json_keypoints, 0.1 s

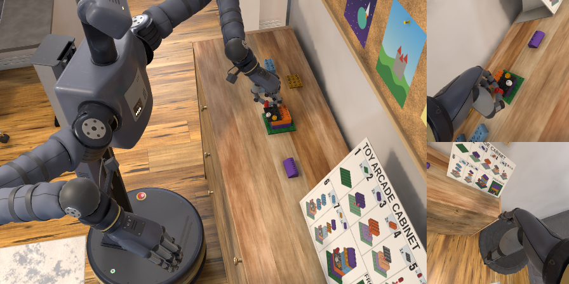R 337 -509 277, 0 0 -100, 100 0 0, 96, tips 15 -12 123, 21 106 124, 4 106 125, -13 107 122, -28 104 102. L 494 169 67, 4 0 -100, -99 14 -4, 4, tips 18 -34 106, 18 -59 108, 7 -45 62, -10 -42 56, -22 -42 51. Base. Camera 606 -930 1187, -17 62 -77, 97 22 -4
{"right": {"points": [337.0, -509.4, 396.8, 279.0, -509.5, 276.8, 395.0, -509.4, 276.8], "thumb": [14.9, -12.0, 123.1], "index": [21.1, 105.6, 124.2], "middle": [3.9, 106.3, 125.3], "ring": [-12.6, 106.7, 121.6], "little": [-28.2, 104.4, 102.2]}, "left": {"points": [489.4, 169.3, 187.3, 482.5, 170.5, 67.0, 505.8, 167.2, 67.9], "thumb": [17.9, -33.5, 105.8], "index": [18.1, -59.1, 108.1], "middle": [6.6, -45.1, 62.3], "ring": [-10.1, -42.1, 56.0], "little": [-22.1, -41.6, 50.7]}, "base": [0.0, 0.0, 0.000]}

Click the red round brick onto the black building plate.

{"right": {"points": [337.0, -509.2, 396.8, 279.0, -509.3, 276.9, 395.0, -509.2, 276.8]}, "left": {"points": [488.2, 169.6, 183.2, 483.5, 169.5, 62.9, 503.3, 166.7, 63.8], "thumb": [18.8, -42.1, 101.4], "index": [20.3, -49.3, 103.2], "middle": [6.6, -45.1, 62.2], "ring": [-10.5, -41.5, 56.7], "little": [-21.4, -41.7, 51.4]}}
